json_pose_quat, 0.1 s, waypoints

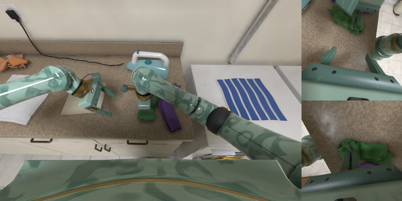R 376 27 941, -5 1 -100, 100 -1 -5, 4. L 373 177 997, 0 -57 -82, -100 1 -1, 89. Base. Head 0 58. Camera 105 0 1460, 53 0 -85, 0 -100 0
{"right": {"position": [0.376, 0.027, 0.941], "rotation": [0.023, -0.710, -0.704, 0.013], "gripper": 0.004}, "left": {"position": [0.373, 0.177, 0.997], "rotation": [0.209, 0.671, -0.679, 0.213], "gripper": 0.089}, "base": [0.000, 0.000, 0.000], "head": [-0.001, 1.013]}

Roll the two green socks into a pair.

{"right": {"position": [0.371, 0.027, 0.948], "rotation": [0.022, -0.710, -0.704, 0.018], "gripper": 0.000}, "left": {"rotation": [0.206, 0.672, -0.680, 0.210]}, "base": [0.000, -0.001, 0.000], "head": [-0.007, 1.012]}
